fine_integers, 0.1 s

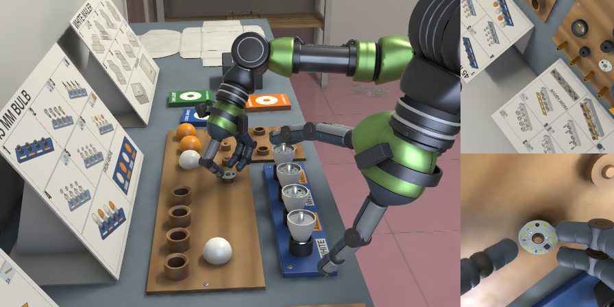R 565 -219 19, 2 2 -100, -67 -74 -3, 28, tips 0 -23 129, 12 22 130, -12 22 130. L 483 248 248, 62 -45 -65, -23 69 -69, 126, tips 0 75 145, 12 -74 147, -12 -74 147. Base. Camera 574 780 581, -1 -89 -46, -100 3 -2
56453,-21859,1873,-29083,11231,-132,2847,0,-2340,12903,1151,2220,13034,-1152,2214,13021,48266,24837,24758,-6198,23732,-8729,12610,0,7518,14543,1152,-7408,14653,-1152,-7408,14653,0,0,0

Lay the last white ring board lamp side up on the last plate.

56458,-21809,1198,-29080,11232,-161,2776,0,-2340,13003,1151,2220,13134,-1151,2214,13121,48278,24823,24755,-6197,23729,-8732,12610,0,7519,14542,1152,-7410,14652,-1152,-7410,14652,3,1,-1
